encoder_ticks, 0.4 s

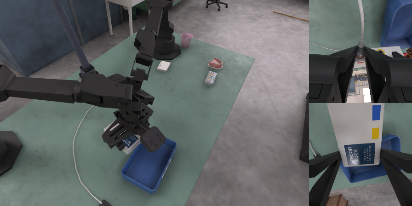R joints 43 32 64 1 85 43, 426 -124 112, -3 0 -100, 0 100 0, 61. L joints 58 31 74 17 42 -42, 346 -69 110, 12 -57 -81, 99 2 13, 12. Camera 665 -290 608, -44 50 -75, 74 67 2
2536,2417,2777,2063,3015,2536,61,2711,2404,2890,2244,2523,1567,12

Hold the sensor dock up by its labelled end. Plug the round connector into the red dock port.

2535,2416,2777,2060,3015,2537,56,2714,2411,2878,2234,2523,1576,2
